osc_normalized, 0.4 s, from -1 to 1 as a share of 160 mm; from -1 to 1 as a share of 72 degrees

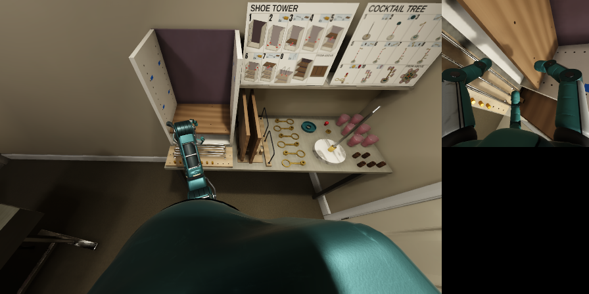R 611 -99 158, 50 -51 -70, -21 -85 47, 80, tips 0 -55 153, 40 23 152, -38 22 150. Base. Head -23 56. Camera 96 -28 771, 52 -22 -83, -39 -92 0

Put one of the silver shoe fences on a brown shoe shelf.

[-0.101, 0.023, -0.023, 0.147, 0.005, -0.127, 0.39, 0.000, 0.088, -0.052, -0.086, -0.049, -0.077, 0.082, -0.046, -0.059, 0.000, 0.000, 0.000, 0.000, 0.000]
